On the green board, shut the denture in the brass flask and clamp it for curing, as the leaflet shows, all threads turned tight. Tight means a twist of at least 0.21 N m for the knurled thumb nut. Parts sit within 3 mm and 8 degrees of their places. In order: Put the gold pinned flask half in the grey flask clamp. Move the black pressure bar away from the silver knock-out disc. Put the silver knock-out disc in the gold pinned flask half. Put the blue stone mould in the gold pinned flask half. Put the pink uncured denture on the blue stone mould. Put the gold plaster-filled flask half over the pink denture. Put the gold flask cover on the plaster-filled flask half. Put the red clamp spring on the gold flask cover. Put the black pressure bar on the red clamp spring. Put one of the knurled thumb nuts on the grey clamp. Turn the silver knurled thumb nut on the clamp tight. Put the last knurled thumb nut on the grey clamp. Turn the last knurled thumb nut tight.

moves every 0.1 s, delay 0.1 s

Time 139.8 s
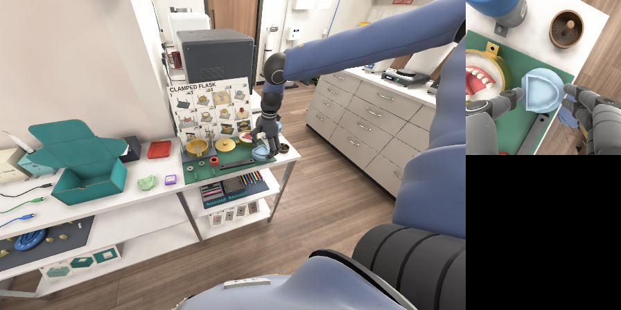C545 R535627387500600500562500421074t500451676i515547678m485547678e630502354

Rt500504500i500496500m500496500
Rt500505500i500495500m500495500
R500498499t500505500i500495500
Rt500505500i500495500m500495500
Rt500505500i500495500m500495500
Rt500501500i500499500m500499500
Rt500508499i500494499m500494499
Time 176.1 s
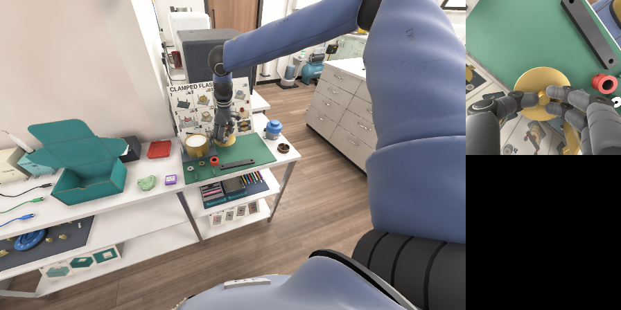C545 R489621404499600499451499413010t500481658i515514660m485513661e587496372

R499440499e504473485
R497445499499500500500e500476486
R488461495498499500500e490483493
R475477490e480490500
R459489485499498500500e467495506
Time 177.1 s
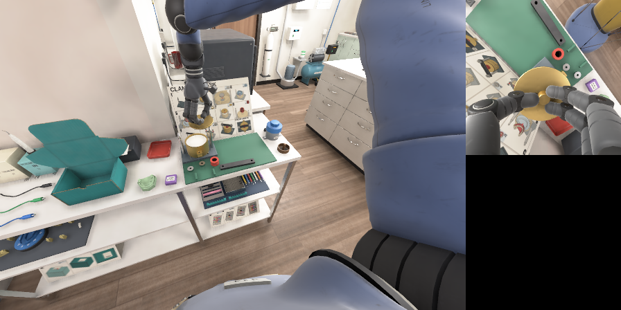C545 R462592395498600495455494411009t500481658i515513661m485513661e567480368

R490532496499499501500
R498539499499500501500
R500534499e500523512
R500521499500500501500e501514507
R500508498e501507504
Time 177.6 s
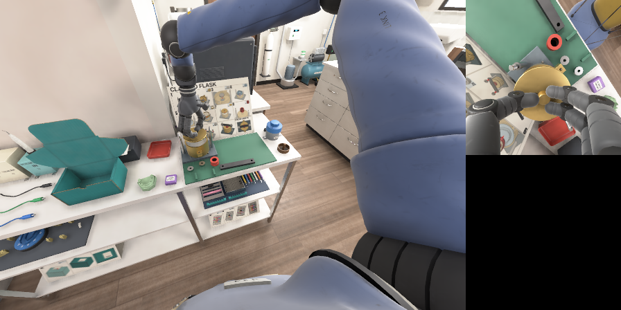C545 R455609392497600493457492410009t500481658i515513661m485513661e560490373

Re501504502
hold
hold
R500501499
R501505499500500501500
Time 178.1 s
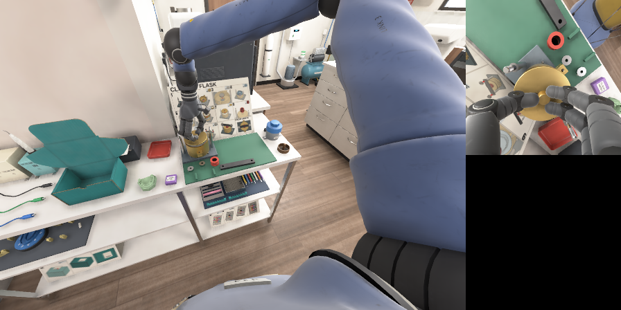C545 R456611392497600493457492410009t500481658i515513661m485513661e561492375

R501507499
R500506499
Rt500511495i500488493m500488492
hold
hold
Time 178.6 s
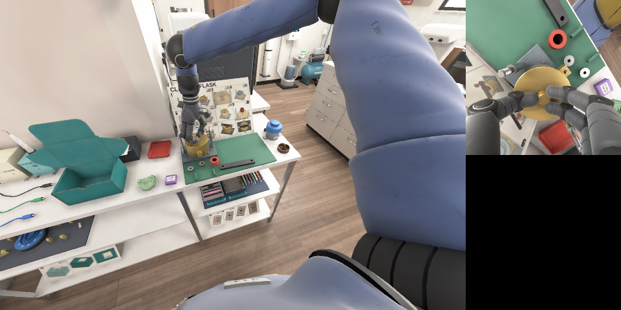C545 R456615392496600493457492410009t500481658i515513661m485513661e562494375

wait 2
R499500499t500506497i500494496m500494496
Rt500499500i500499500m500499500
Rt500498500i500502500m500502500
Rt500497500i500503500m500503500
Rt500496500i500505500m500505500
Rt500494501i500508500m500509500
Rt500494501i500507499m500507499
Ri500504499m500504499
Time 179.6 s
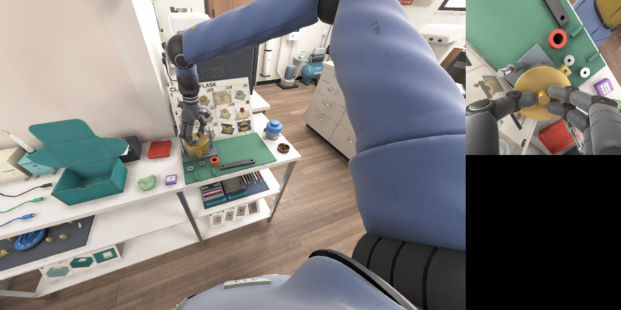C545 R456615392496600493457492410021t500477658i515520660m485520661e562494376

Ri500501500
hold
Rm500499500
hold
Rt500499502
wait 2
R500492498500500499500t500489502i500509500m500509500
R500484497501500499500t500486502
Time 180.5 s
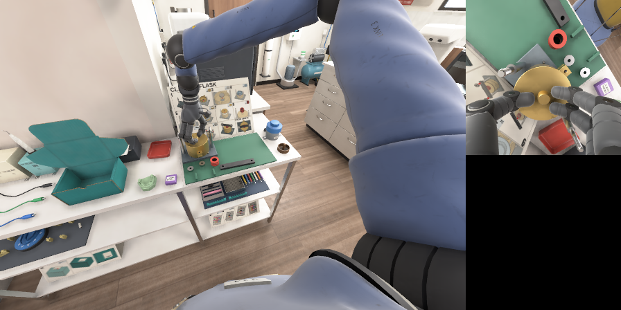C545 R456614392496600493457492410028t500472660i515523660m485523660e561494375

R500477494502500499500t500493500e501485493
R503475487t500501499i500503500e504483491
R508482471501500499500t500505498e510488493
R513492457501500499500e515493495
R515499455502500499500
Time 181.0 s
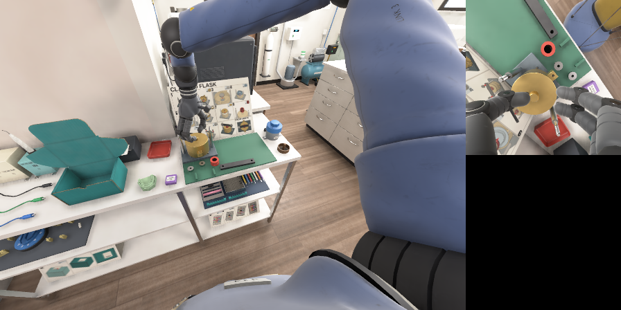C545 R459605384498600496457495410041t500467659i515530660m485530660e564487372

R516503461
R519515477501500499500
R524527492500500498500
R528535502500500498500e516518507
R529536505501500499500
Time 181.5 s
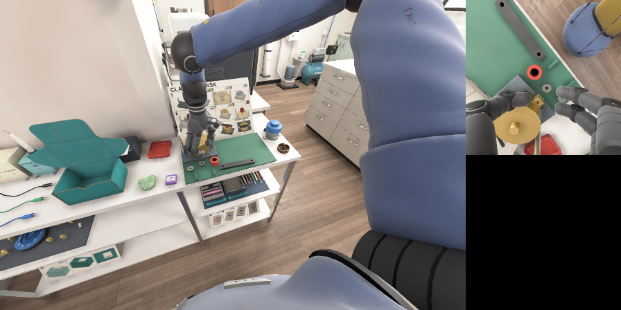C545 R470614372499600499456498410040t500468658i515530660m485530660e572489372

R521529503
R511518501
R503508499
hold
hold
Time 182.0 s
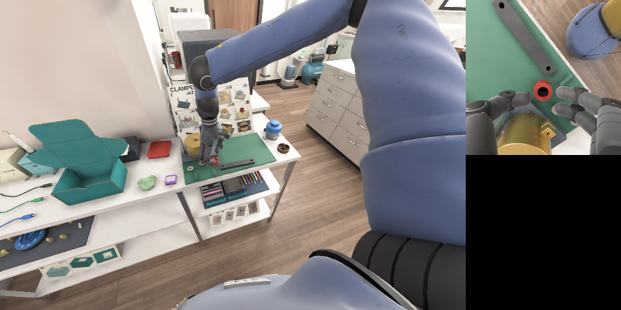C545 R478625373500600499456499410040t500468658i515530660m485530660e578496374

hold
R500505499
R500512500501499499500
R500513500
R499510499
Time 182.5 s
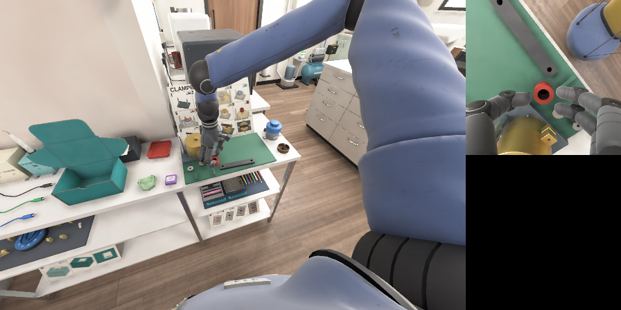C545 R478629373501600500457500410040t500468658i515530660m485530660e576498375

R499506498
hold
hold
hold
Rt500505500i500495500m500495500
R499498499
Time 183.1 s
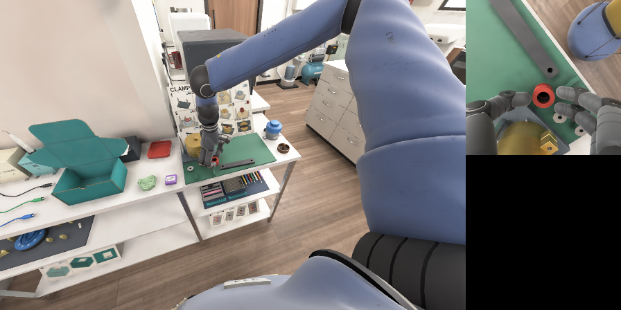C545 R478631373501600500457500410040t500468658i515530660m485530660e576500376

Ri500495500m500495500
Rt500503500i500495500m500495500
Rt500499500i500495500m500495500
Rt500497500i500495500m500495500
Rt500500499i500499499m500499499
Rt500505498i500498498m500498498
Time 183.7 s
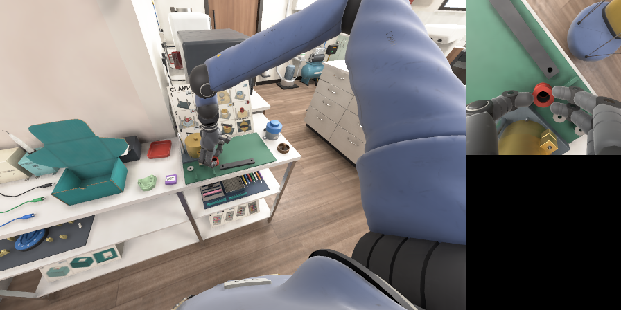C545 R478631373501600500457500410029t500471659i515523661m485523661e576500376

Rt500509497i500495497m500495497
Rt500509496i500494497m500493497
Rt500510496i500491497m500491497
hold
hold
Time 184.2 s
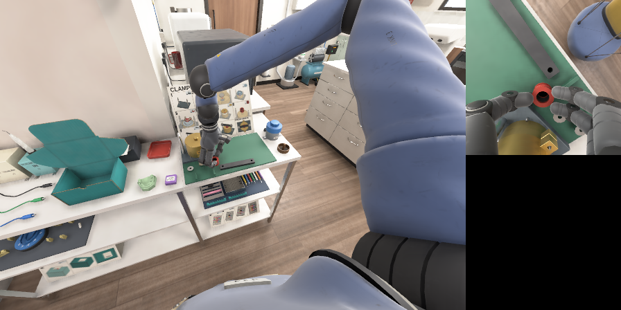C545 R478631373501600500457500410028t500472659i515523660m485523660e576500376

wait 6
R500499499
hold
hold
hold
R500493499e503496498
R499485498e504491496
R494471498e503484493
R489458499500499500500e500478490
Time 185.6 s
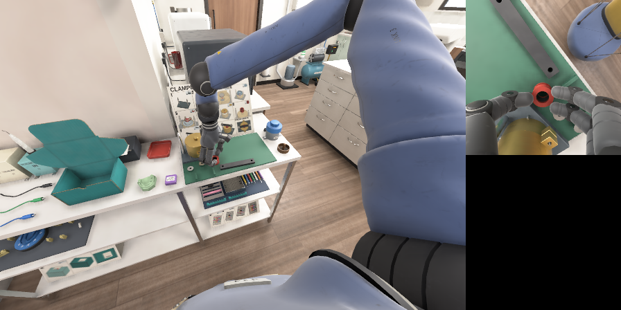C545 R478627373501600500457500410028t500472659i515522660m485522660e576495374

R483449502500498500500e496473488
R479451508500498500500e490475489
R471463521499498500500e480483494
R467478533499498500500e471493500
R467490537500498500500e468500503
